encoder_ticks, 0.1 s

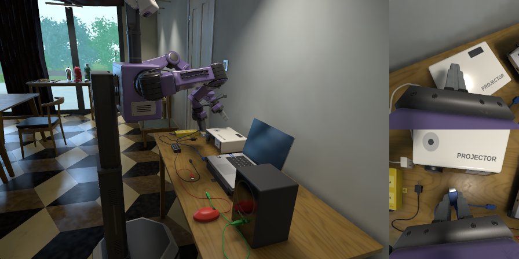R joints 101 4 61 97 59 68 69, 464 65 146, 31 6 -95, 19 -98 -1, 20. L joints 114 14 21 78 39 -14 98, 679 125 173, 49 -45 -74, -67 -74 0, 0. Torso joints 825. Base. Camera -166 -1139 585, 41 86 -31, 91 -42 3
3198,2098,2741,3153,2719,2825,2829,20,3346,2208,2288,2934,2497,1885,3164,0,825,0,0,2048

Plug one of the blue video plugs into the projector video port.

3123,2124,2682,3104,2699,2799,2926,0,3271,2141,2321,2887,2511,2000,3163,0,826,0,0,2048
